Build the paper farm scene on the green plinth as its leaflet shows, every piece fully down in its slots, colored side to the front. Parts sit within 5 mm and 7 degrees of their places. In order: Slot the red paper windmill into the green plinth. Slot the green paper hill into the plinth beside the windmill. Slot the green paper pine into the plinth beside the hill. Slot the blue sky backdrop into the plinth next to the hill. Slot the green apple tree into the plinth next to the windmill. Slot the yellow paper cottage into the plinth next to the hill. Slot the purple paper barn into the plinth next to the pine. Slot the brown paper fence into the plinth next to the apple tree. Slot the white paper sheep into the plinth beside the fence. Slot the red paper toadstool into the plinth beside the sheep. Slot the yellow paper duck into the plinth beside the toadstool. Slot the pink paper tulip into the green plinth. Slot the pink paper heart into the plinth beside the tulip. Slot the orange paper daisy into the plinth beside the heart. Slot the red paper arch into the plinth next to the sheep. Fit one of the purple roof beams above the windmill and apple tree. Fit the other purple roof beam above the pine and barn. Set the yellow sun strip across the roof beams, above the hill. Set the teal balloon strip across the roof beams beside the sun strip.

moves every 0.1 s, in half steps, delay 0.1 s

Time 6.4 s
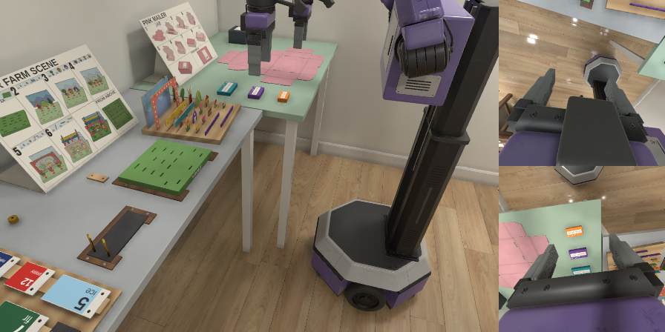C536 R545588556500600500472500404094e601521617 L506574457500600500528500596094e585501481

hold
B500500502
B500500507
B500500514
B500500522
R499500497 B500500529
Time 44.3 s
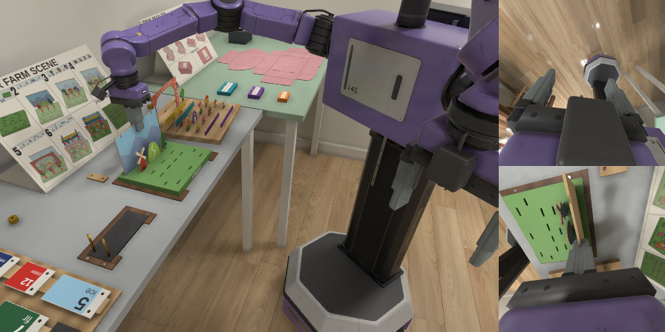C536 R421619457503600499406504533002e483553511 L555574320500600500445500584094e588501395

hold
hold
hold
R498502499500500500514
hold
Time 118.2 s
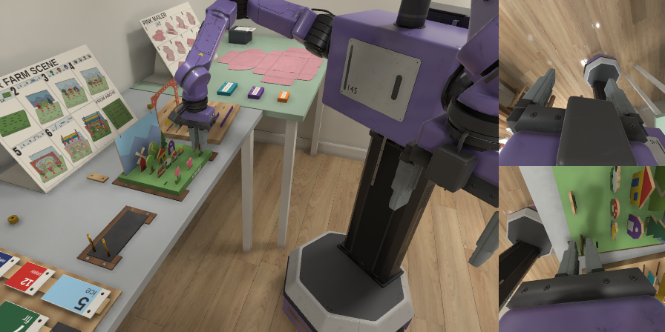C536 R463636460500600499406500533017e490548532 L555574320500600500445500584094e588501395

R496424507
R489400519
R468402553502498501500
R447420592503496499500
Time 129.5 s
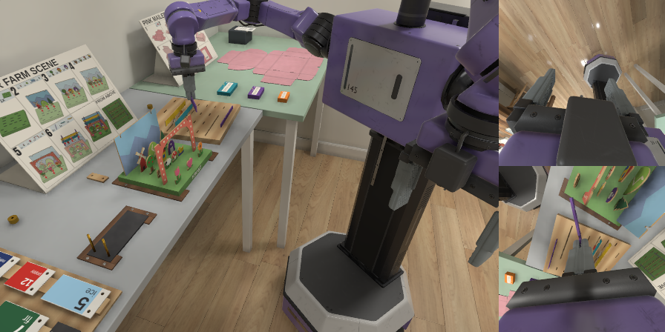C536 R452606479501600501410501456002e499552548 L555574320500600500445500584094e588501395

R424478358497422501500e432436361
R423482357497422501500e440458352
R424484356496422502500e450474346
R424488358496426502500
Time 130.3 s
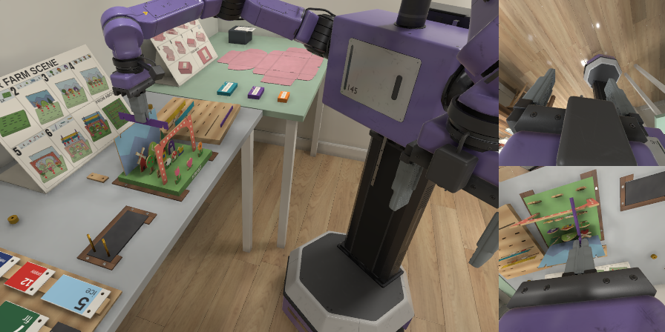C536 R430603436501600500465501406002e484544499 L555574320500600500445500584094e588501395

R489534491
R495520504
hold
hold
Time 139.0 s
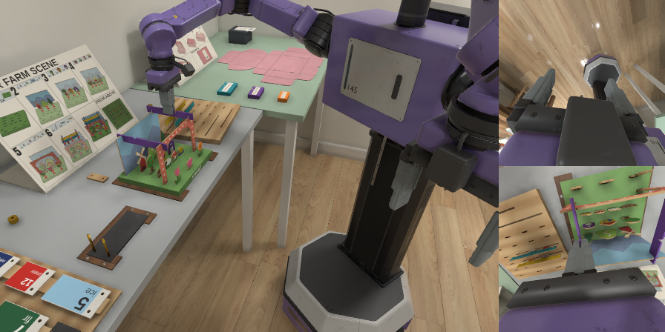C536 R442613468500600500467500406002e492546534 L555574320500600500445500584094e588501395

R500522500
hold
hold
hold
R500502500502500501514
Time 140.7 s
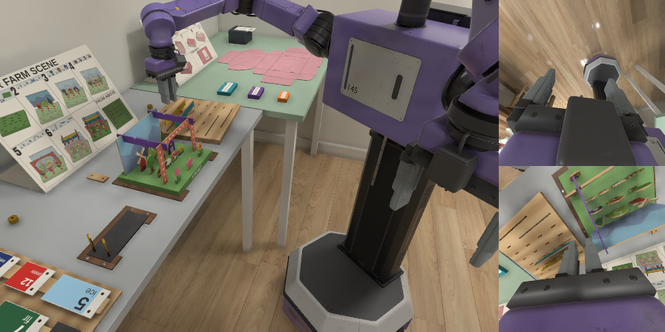C536 R440608480500600499435499424016e496548543 L555574320500600500445500584094e588501395

R485554598502592501500
R486556597502592501500
R486556597502594501500
R486558597500590500500
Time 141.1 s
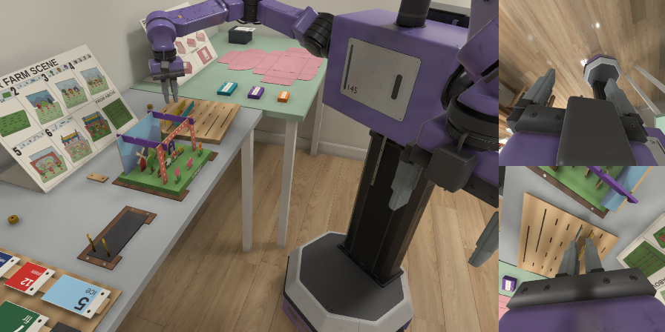C536 R437616497500600500405500468016e501557551 L555574320500600500445500584094e588501395

R488558593500582500500
R490554578502562501500
R493546554502538501500
R496534530
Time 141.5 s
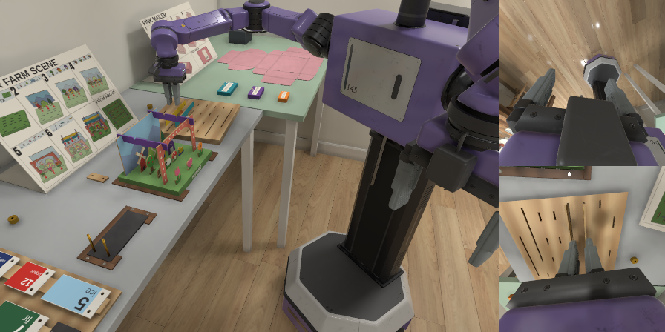C536 R435627513500600500402500519016e507566557 L555574320500600500445500584094e588501395

hold
hold
R499500502500500500500
R500500500
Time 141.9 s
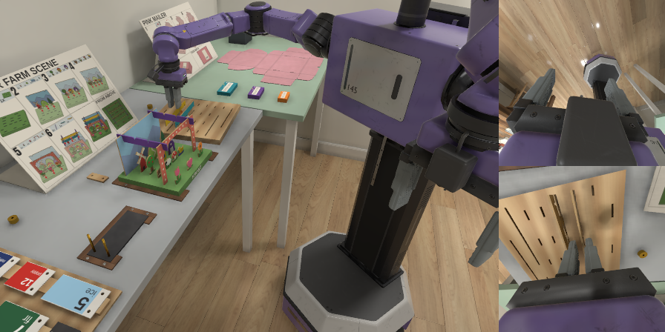C536 R435630516500600500403500523016e507567558 L555574320500600500445500584094e588501395

hold
R500502500
R500518500
R500534500
R500538500
R499532502
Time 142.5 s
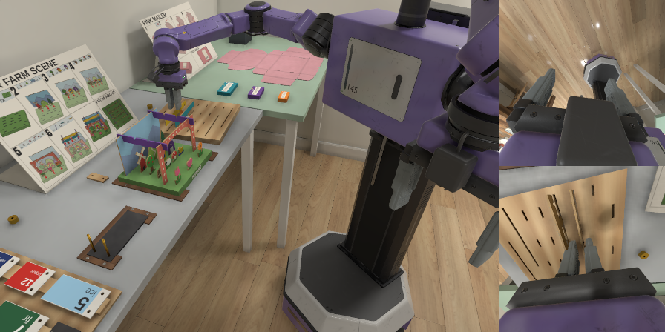C536 R435634516500600500403500523016e507566557 L555574320500600500445500584094e588501395

hold
R500508500500500500484
hold
hold
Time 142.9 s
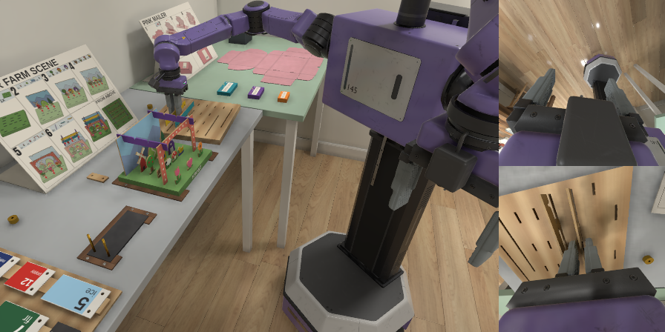C536 R434637516500600500403500523002e506566557 L555574320500600500445500584094e588501395

hold
R500498500
R500482500
R500462500
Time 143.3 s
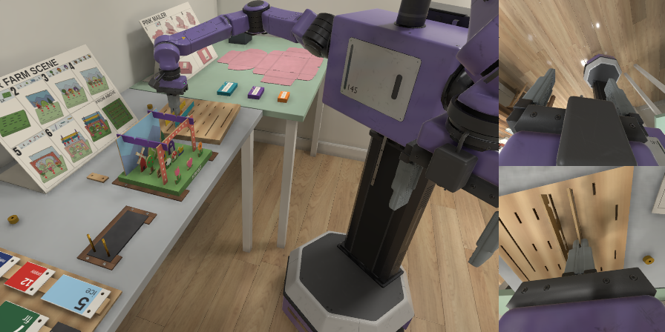C536 R435636516500600500403500523002e506566557 L555574320500600500445500584094e588501395

R500426496
R499398490500502500500
R499376471500504500500
R499370448
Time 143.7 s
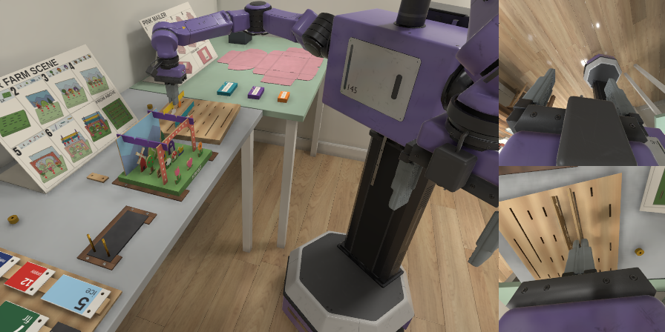C536 R434622515500600500403500524002e507565557 L555574320500600500445500584094e588501395

R497378416500506500500
R495396389501506498500
R494422368500506500500e447420426
R492444355500506500500e447430414
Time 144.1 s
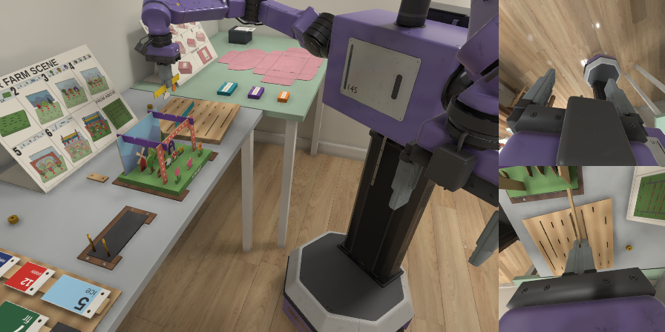C536 R433603499500600501404500527002e500553549 L555574320500600500445500584094e588501395

R493460346499506502500e448444405
R492472343499506502500
R493484342497506501500
R491500345497506501500
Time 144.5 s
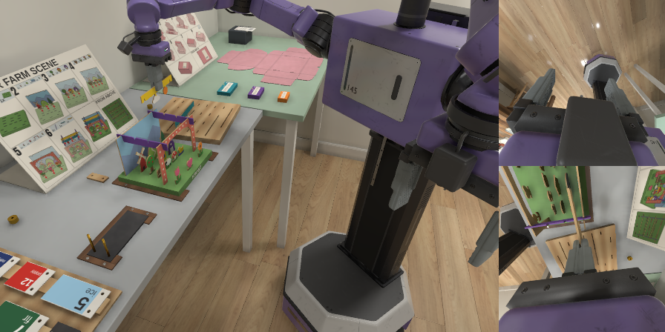C536 R432598473500600501405500531002e491544532 L555574320500600500445500584094e588501395

R492528367497506501500
R494554394
R496564437
R497558470
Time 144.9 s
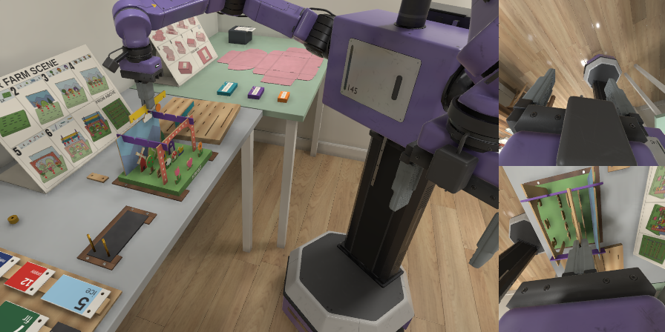C536 R431604453500600501406500533002e486544517 L555574320500600500445500584094e588501395

R497538493
hold
hold
hold
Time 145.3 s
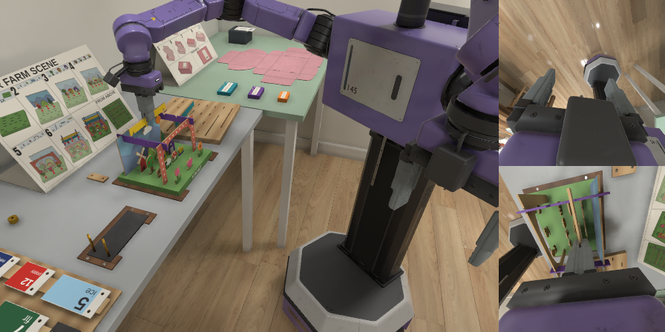C536 R431608453500600500406500533002e485546516 L555574320500600500445500584094e588501395

hold
R500510500501500498500
R501518503
R502526501
R500528500
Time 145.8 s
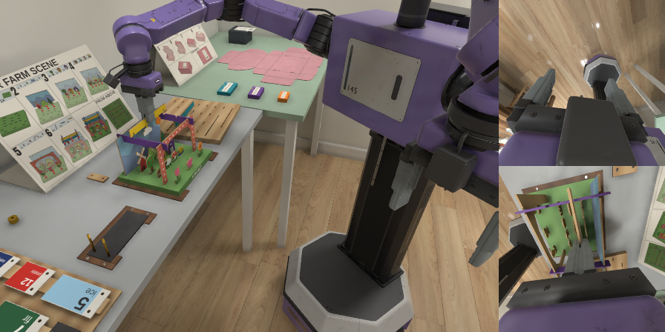C536 R431610453500600500406500533002e485547516 L555574320500600500445500584094e588501395

R500528500
R500526500
hold
R500510500
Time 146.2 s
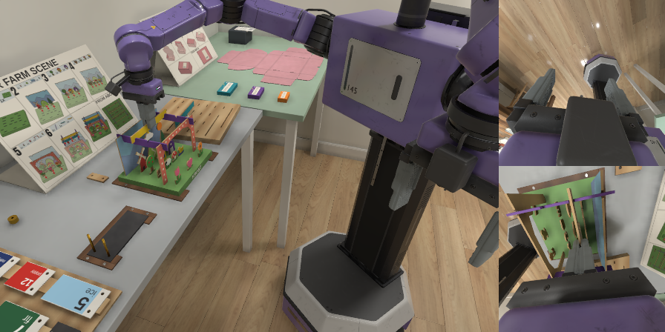C536 R431615453500600500406500533002e484548516 L555574320500600500445500584094e588501395

R500504500
hold
hold
hold
R500504500500502500514
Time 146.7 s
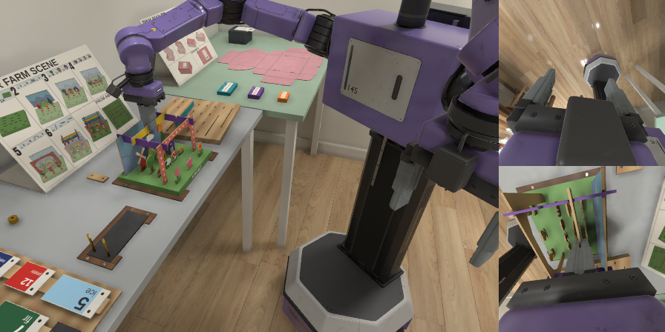C536 R431615453500600501406500533002e484548516 L555574320500600500445500584094e588501395

hold
hold
hold
R500488500
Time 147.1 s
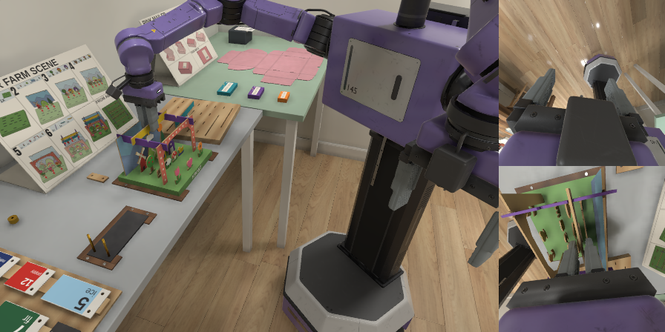C536 R431616453500600501406500534016e484549516 L555574320500600500445500584094e588501395

R500472500
R502452513
R506434532500498500500
R512442566500496500500
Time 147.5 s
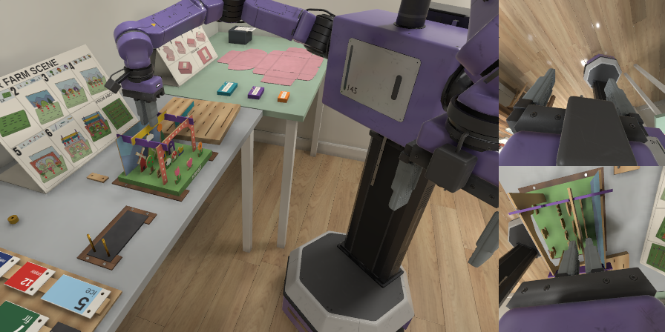C536 R431609454500600501406500534016e485546518 L555574320500600500445500584094e588501395

R520470603499494502500
R525508629500494500500
R528536643500494500500
R528552643501492498500
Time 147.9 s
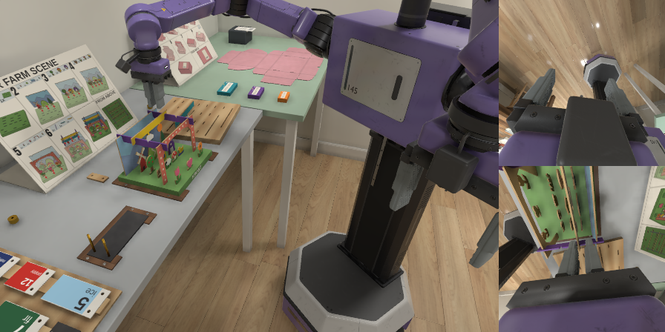C536 R434606470499600500405499531016e490546530 L555574320500600500445500584094e588501395

R529558641501492498500
R530558640501492498500
R529560641501492498500
R527564633501494498500
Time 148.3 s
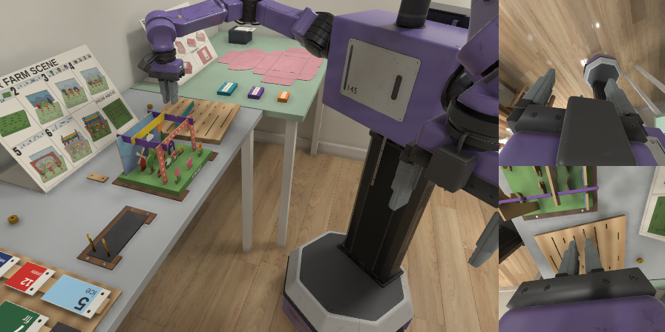C536 R439616497499600500404500526016e502559553 L555574320500600500445500584094e588501395

R523570617501494498500
R519568589
R512560554
R507542527
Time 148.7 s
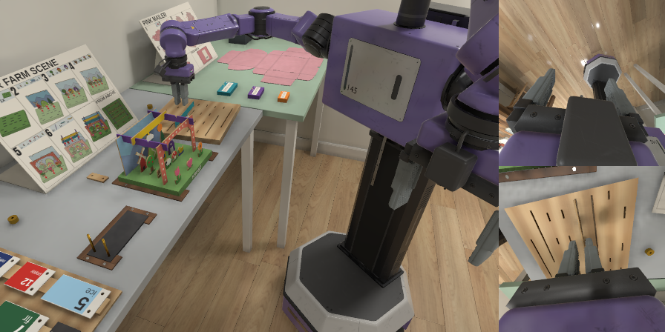C536 R443627513500600499403500524016e512572561 L555574320500600500445500584094e588501395

R503524511
hold
hold
R500500500
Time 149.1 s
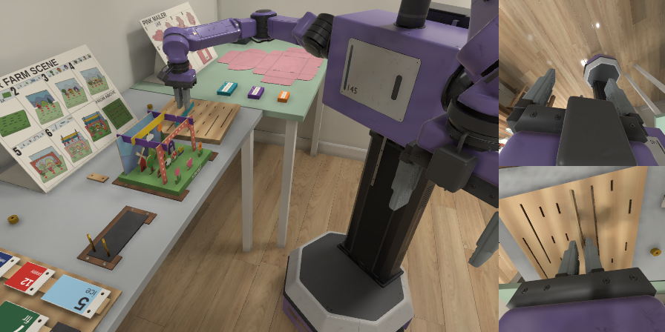C536 R443630514500600500403500524016e512573561 L555574320500600500445500584094e588501395

hold
R501502498
R501518498
R501534498500498500500
R500538500
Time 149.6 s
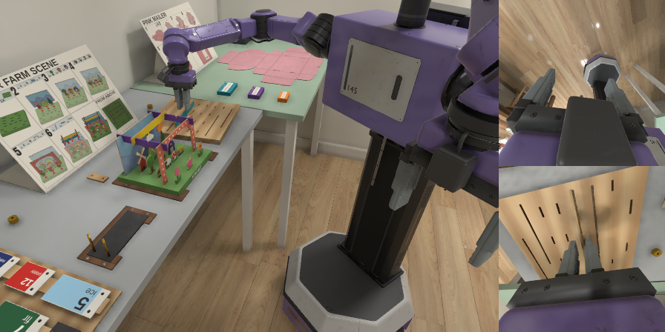C536 R443633514500600500403500523016e512573561 L555574320500600500445500584094e588501395

R500530500
R500518500
R500508500499500502484
R500502500
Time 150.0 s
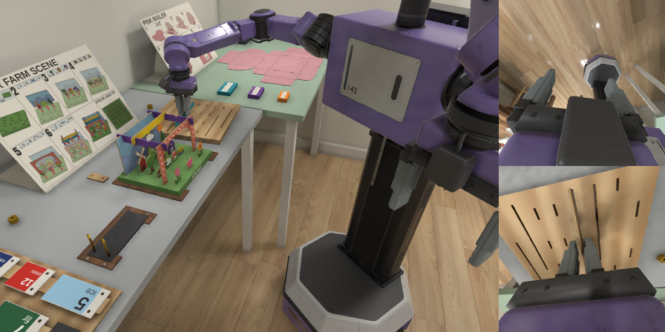C536 R443637514500600500403500523016e512573561 L555574320500600500445500584094e588501395

hold
hold
R500496500
R500482500
R500460500
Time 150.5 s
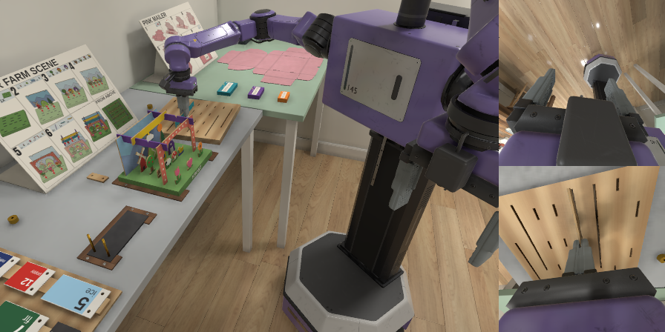C536 R443637514500600500403500523002e512573561 L555574320500600500445500584094e588501395

R500426496
R500398488
R500376469501504498500
R499368443
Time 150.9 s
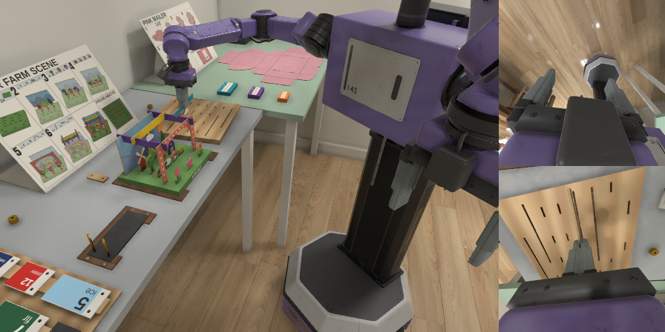C536 R443624513499600499403499523002e512572561 L555574320500600500445500584094e588501395

R497378412501506498500
R497398386500506500500
R495422366500508500500
R495444354e438416418
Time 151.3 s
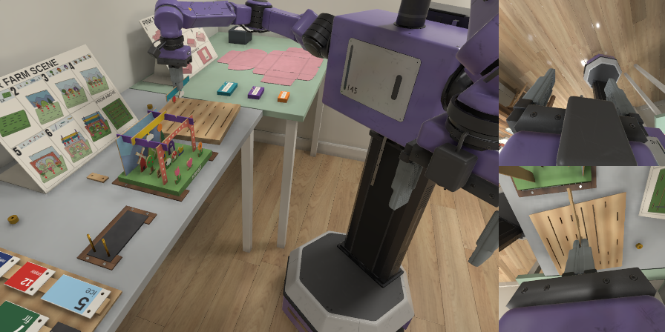C536 R442605499500600500404500526002e503558553 L555574320500600500445500584094e588501395

R495460345500506500500e439430407
R496474341497506501500e441444397
R495486338497508501500
R495500343
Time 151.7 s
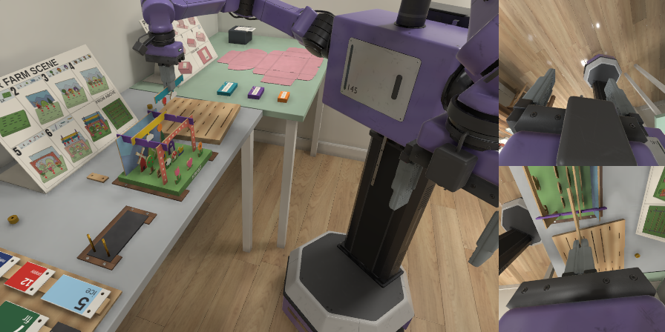C536 R441598477500600501404500530002e495548541 L555574320500600500445500584094e588501395

R494528363497506501500
R495554392
R497566435
R498560468
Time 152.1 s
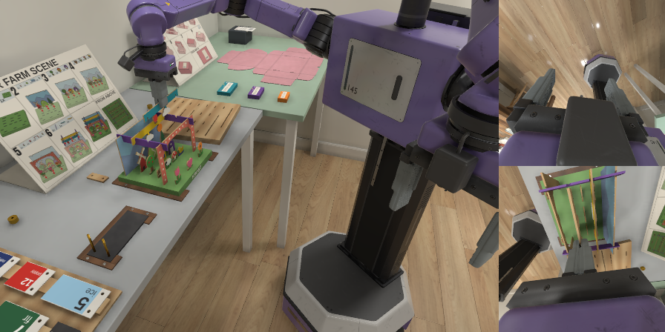C536 R441602451500600501406500533002e486545520 L555574320500600500445500584094e588501395

R498540492
hold
hold
hold
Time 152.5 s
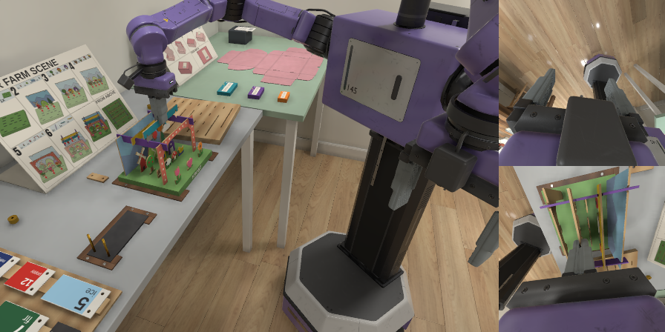C536 R440609449500600500406500533002e486547520 L555574320500600500445500584094e588501395

hold
hold
R501508503
R500516504502502501500
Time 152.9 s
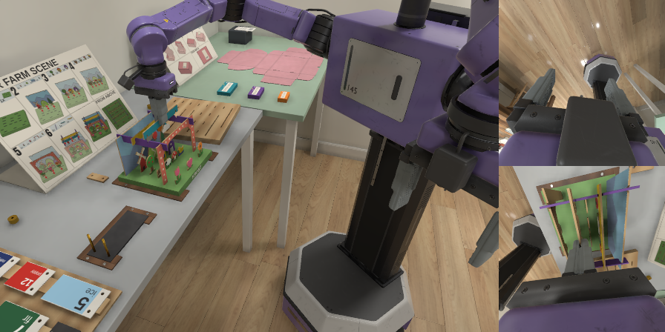C536 R440609449500600500406500533002e486547520 L555574320500600500445500584094e588501395

R501524503
R499526502
R500528500
R500526500
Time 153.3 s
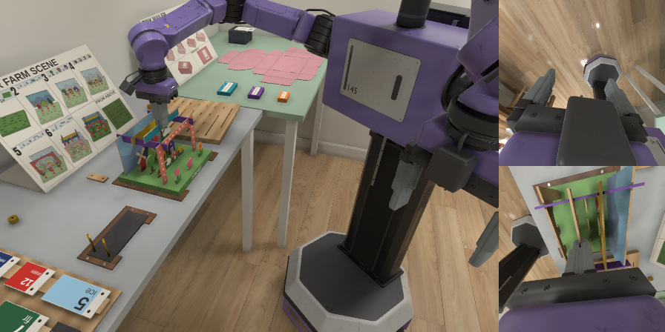C536 R440612449500600501406499534002e485548520 L555574320500600500445500584094e588501395

R500518500
hold
hold
R500502500
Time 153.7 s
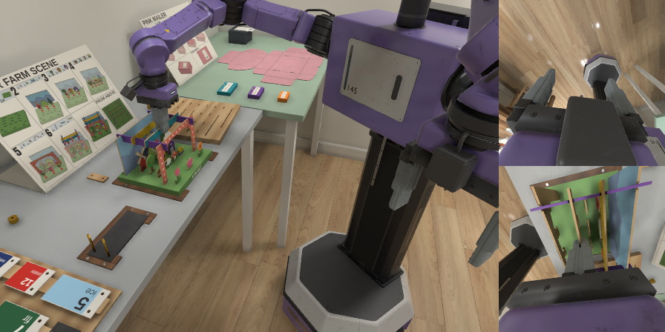C536 R440615449499600500406499534002e485550520 L555574320500600500445500584094e588501395

hold
hold
R500502500501500498514
hold
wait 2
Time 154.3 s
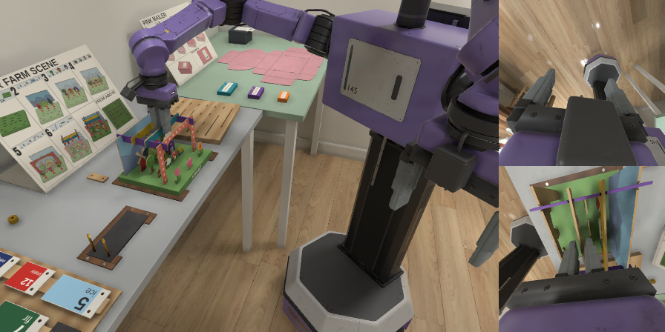C536 R440615449500600501406500534016e485550520 L555574320500600500445500584094e588501395

R500490500
R500476500
R503452499499500502540
R505426499499500502540
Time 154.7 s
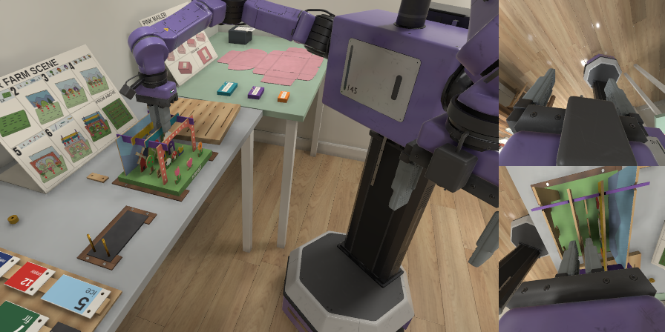C536 R440612449500600501406500534034e485548520 L555574320500600500445500584094e588501395

R524406491499500502540
R550396483500500500538
R582404473
R606422464
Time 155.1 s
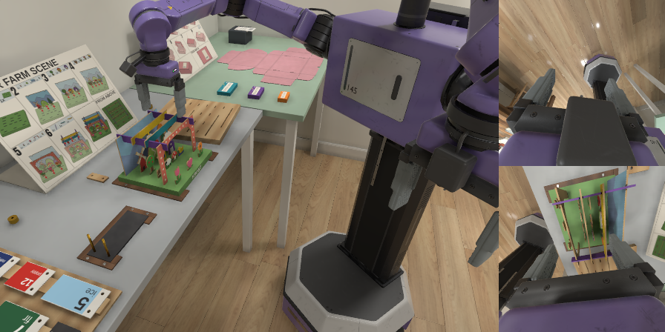C536 R447596447499600500406499534094e488542521 L555574320500600500445500584094e588501395

R615444460
R613464461
R595480466
R572490473
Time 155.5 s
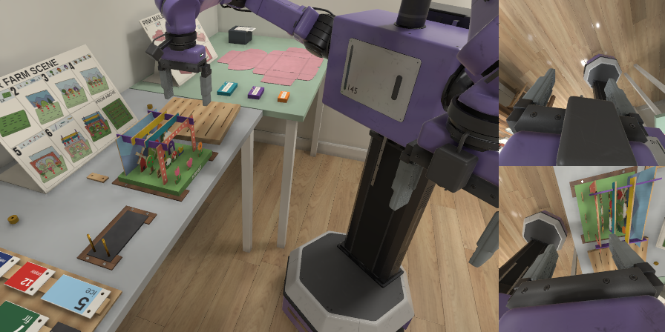C536 R465589441499600500406499534094e489538521 L555574320500600500445500584094e588501395

R545494483
R524498491
hold
hold
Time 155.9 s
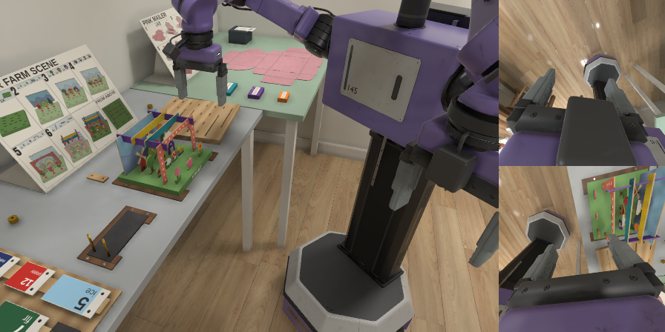C536 R471588439499600500406499534094e490537520 L555574320500600500445500584094e588501395

hold
hold
hold
hold
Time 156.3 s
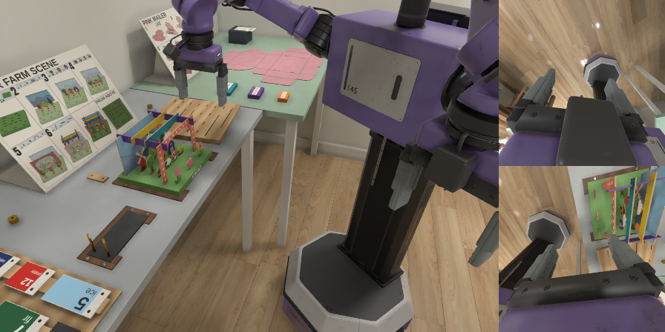C536 R471588439500600500406499534094e490537520 L555574320500600500445500584094e588501395

hold
hold
hold
hold
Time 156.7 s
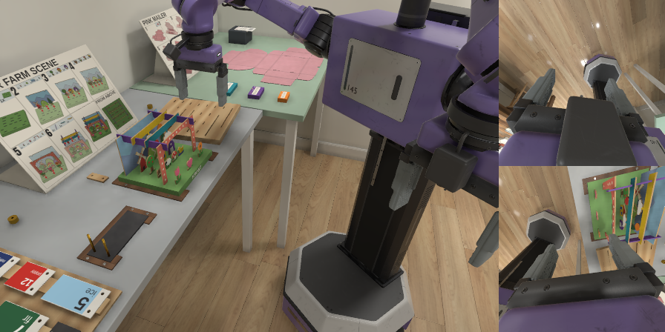C536 R471588439500600500406500534094e490537520 L555574320500600500445500584094e588501395

done
